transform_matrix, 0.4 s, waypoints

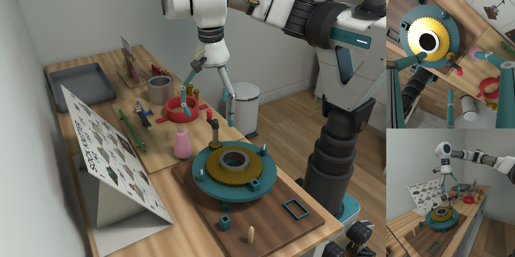R 469 -109 212, -4 -1 -100, 0 -100 1, 128, tips 0 -70 200, 61 35 200, -61 35 200. Base. Camera 863 452 648, -41 -70 -58, -85 53 -5
matrix: 0.999 0.001 -0.042 0.469 0.001 -1.000 -0.007 -0.109 -0.042 0.007 -0.999 0.212; gripper: 0.128; thumb: 0.000 -0.070 0.200; index: 0.061 0.035 0.200; middle: -0.061 0.035 0.200
base: 0.000 0.000 0.000

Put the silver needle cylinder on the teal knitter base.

matrix: 0.987 -0.155 -0.040 0.459 -0.155 -0.988 -0.003 -0.188 -0.039 0.009 -0.999 0.236; index: 0.061 0.036 0.200; middle: -0.061 0.036 0.200
